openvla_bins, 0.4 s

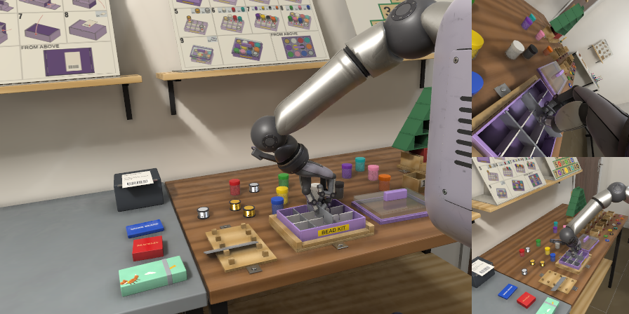R 176 103 776, 15 96 22, 94 -21 28, 0, tips 13 32 104, 20 44 105, 6 44 106, -9 35 51. Base. Camera 367, -7 -96 -26

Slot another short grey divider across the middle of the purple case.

128 137 131 128 128 128 0 128 128 128 128 128 128 128 128 128 128 128 128 128 128 128
